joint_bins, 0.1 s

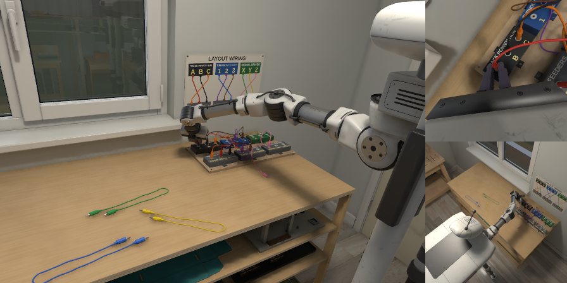R joints 3 91 -119 47 68 -72 100, 986 109 68, 46 -46 -76, -70 -71 0, 11. Torso joints 682. Base. Camera -75 671 616, 78 -47 -41, -49 -87 7

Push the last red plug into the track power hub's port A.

128 127 128 127 128 129 128 0 128 128 128 128
